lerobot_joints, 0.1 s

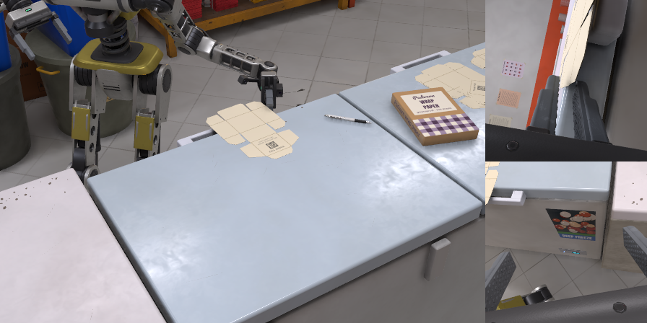R joints 67 33 -45 140 -107 84 31, 330 2 251, 33 68 -66, 90 -44 0, 110. L joints -38 -1 76 88 132 -66 -12, 104 568 1, 97 26 0, 0 0 -100, 16. Torso joints 405. Camera 1677 906 1044, -76 -21 -62, -25 97 -1
{"right_j1.pos": 66.5, "right_j2.pos": 32.8, "right_j3.pos": -45.3, "right_j4.pos": 139.6, "right_j5.pos": -107.2, "right_j6.pos": 83.9, "right_j7.pos": 30.9, "right_grip.pos": 100, "left_j1.pos": -38.0, "left_j2.pos": -0.9, "left_j3.pos": 76.1, "left_j4.pos": 87.9, "left_j5.pos": 132.1, "left_j6.pos": -66.4, "left_j7.pos": -12.1, "left_grip.pos": 14, "t1.pos": 405.4}

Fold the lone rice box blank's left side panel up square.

{"right_j1.pos": 66.5, "right_j2.pos": 32.7, "right_j3.pos": -45.3, "right_j4.pos": 139.6, "right_j5.pos": -107.2, "right_j6.pos": 83.9, "right_j7.pos": 30.9, "right_grip.pos": 100, "left_j1.pos": -37.4, "left_j2.pos": -3.0, "left_j3.pos": 75.0, "left_j4.pos": 91.3, "left_j5.pos": 130.9, "left_j6.pos": -64.6, "left_j7.pos": -11.7, "left_grip.pos": 12, "t1.pos": 405.4}
